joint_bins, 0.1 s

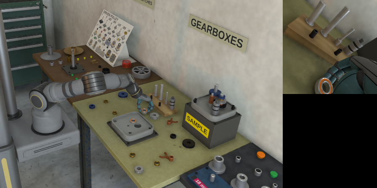R joints 58 61 70 107 -106 51 81, 558 -51 17, 0 0 -100, 94 -34 0, 30, tips 13 17 104, 20 59 105, 6 60 105. Torso joints 538. Base. Camera -259 -1198 947, 49 71 -51, 84 -54 6

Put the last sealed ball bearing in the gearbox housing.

135 125 135 131 133 130 122 48 128 128 128 128 128 128 128 128 128 128 128 128 128
